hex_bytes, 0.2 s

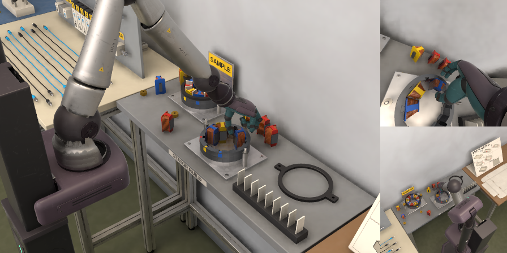R 134 873 1198, 0 100 0, 96 0 26, 50, tips 15 15 124, 24 79 125, 7 79 125, -10 40 64, -22 39 59. Base. Camera 1806, -1 58 81, 100 2 0

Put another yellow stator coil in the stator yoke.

8B587A6B18017FF8927AE8008008008008008008008008007FF80180D800800800800800800
